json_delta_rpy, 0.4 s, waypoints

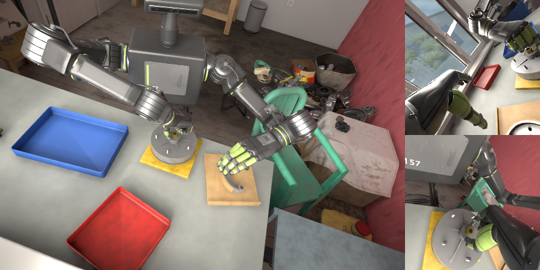R 333 44 114, 0 1 -100, -64 77 1, 17, tips 15 24 125, 15 69 126, 6 44 74, -10 40 66, -22 39 60. L 490 217 172, 28 -38 -88, -28 84 -46, 96, tips 15 12 123, 21 -106 124, 4 -106 125, -13 -107 122, -28 -104 102. Base. Camera 853 12 733, -64 16 -76, 4 99 16

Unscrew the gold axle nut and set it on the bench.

{"right": {"position": {"x": -1.9, "y": 2.1, "z": 0.0}, "rotation": {"roll": -0.2, "pitch": 0.0, "yaw": 0.4}, "grip": 0.09, "thumb": {"thumb_x": 0.0, "thumb_y": 6.0, "thumb_z": 0.0}, "index": {"index_x": 0.0, "index_y": -6.0, "index_z": 0.0}, "middle": {"middle_x": -0.1, "middle_y": -0.1, "middle_z": 0.3}, "ring": {"ring_x": -0.1, "ring_y": 0.3, "ring_z": 0.1}, "little": {"little_x": 0.7, "little_y": -0.1, "little_z": 0.1}}, "left": {"position": {"x": -0.3, "y": -0.4, "z": 0.3}}, "base": {"forward": 0.4, "left": 0.3, "turn_left": 0.0}}
